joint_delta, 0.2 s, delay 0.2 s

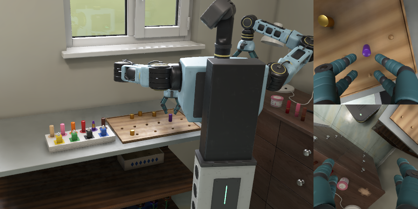R joints 121 57 -95 107 112 -105 -3, 422 -241 1121, 0 0 -100, 57 82 0, 112, tips 19 -66 131, 19 66 131, -19 66 131, -19 -66 131. L joints 79 37 -92 99 80 -84 146, 464 121 861, -1 1 -100, -13 -99 -1, 33, tips 19 24 131, 19 -25 131, -19 -24 131, -19 24 132. Torso joints 679. Base. Camera -1201 407 1552, 92 -12 -36, -11 -99 3

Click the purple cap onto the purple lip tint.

R500500500499500500500500r500500500 L491497495495490512500501t500500500i500500500m500500500r500500500 B500500500
